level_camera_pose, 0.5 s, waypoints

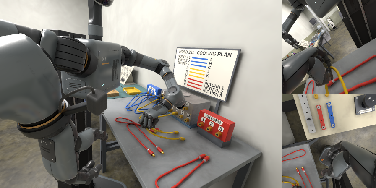R -78 223 253, 35 50 80, -21 87 -45, 48, tips 17 15 124, 26 79 125, 6 79 125, -13 40 66. L 56 362 586, -17 98 -12, 81 21 54, 0, tips 18 -36 108, 24 -52 109, 6 -45 64, -14 -42 56. Base. Camera 1279, 2 30 95, 100 -8 0
R480556313535550580479587455048t500500500i500500500m500500500r500500500 L514590396483598488581521554000t500500500i500500500m500500500r500500500 B500500500

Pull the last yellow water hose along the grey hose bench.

L505610390497600497583504555001t503481489i499518486r500500501
